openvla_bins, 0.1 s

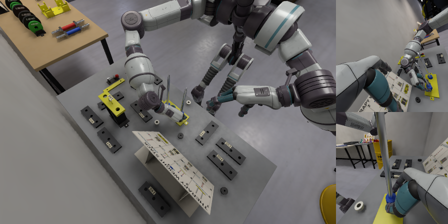R 79 15 941, 37 6 93, 71 62 -33, 17, tips 22 29 153, 24 78 154, 9 55 79. L 225 -12 588, -33 44 84, 94 26 23, 119, tips 21 14 152, 30 -130 154, 6 -130 154. Base. Camera 881, 3 -50 -87

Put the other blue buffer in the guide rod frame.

128 131 134 128 128 128 3 128 128 128 128 128 128 128 128 128 128 128 128 128 128 128 255 128 128 128 128 128 128 128 128 128 128 128 128
